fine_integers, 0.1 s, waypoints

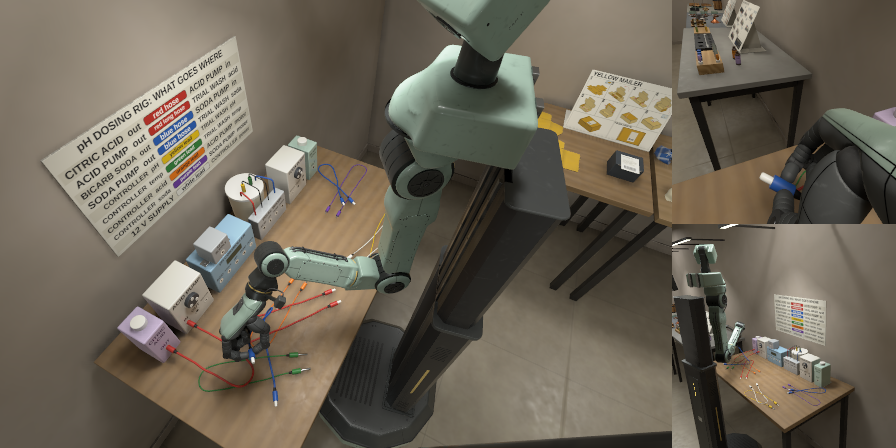R 357 299 1055, -35 35 -87, 79 61 -7, 2, tips 22 40 128, 25 68 130, 8 54 75, -14 52 67. Base. Camera 97 542 1976, 15 -61 -78, -96 -27 3
35724,29930,105467,-11922,-23612,-2168,179,2177,4021,12780,2455,6787,12992,840,5433,7536,-1356,5177,6726,0,0,0

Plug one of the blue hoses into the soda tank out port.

36544,27044,114467,-10252,-21881,-2832,0,2297,4890,12397,2555,5993,12602,843,5436,7528,-1351,5070,6833,33,0,-15
